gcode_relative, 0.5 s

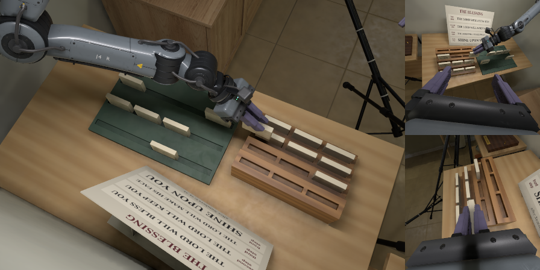R 400 -164 175, 70 26 -67, 35 -94 0, 13. L 438 115 407, -5 -78 -63, -100 2 5, 94. Base. Camera 587 -453 998, -30 19 -94, 66 75 -6

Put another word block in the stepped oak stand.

T1 G91 G1 X107.5 Y9.0 Z-0.1 A0.0 B0.0 C-0.6 S0.0
